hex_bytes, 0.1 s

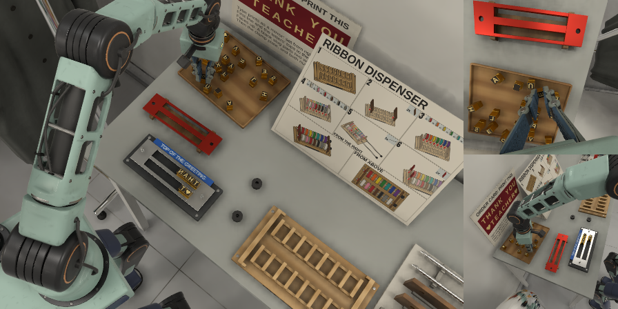R -43 1089 693, 0 100 1, -97 0 26, 14. Camera 1129, 3 92 39, 100 -3 0

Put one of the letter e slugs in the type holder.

7FF8007A6800800800F08
